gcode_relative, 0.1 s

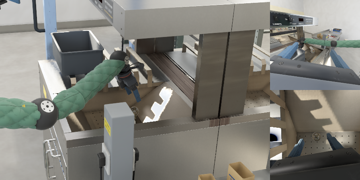R 1057 189 220, 38 8 -92, 20 -98 0, 78. L 536 490 600, 58 -81 -7, -81 -56 -17, 110. Camera 442 -1615 1149, 29 85 -43, 95 -31 3

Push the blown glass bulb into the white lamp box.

T1 G91 G1 X0.6 Y0.4 Z-13.4 A0.0 B0.0 C0.0 S68.0
T2 G91 G1 X0.0 Y0.1 Z0.0
